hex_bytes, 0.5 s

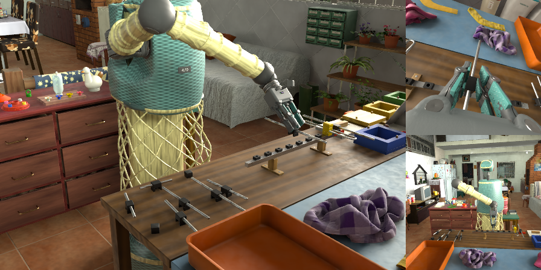R 325 541 1474, 45 64 -62, -81 0 -58, 21. Base. Camera 706, 0 37 93, 100 0 0

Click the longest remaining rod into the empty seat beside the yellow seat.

7652757DB84A8127CEE97800800800
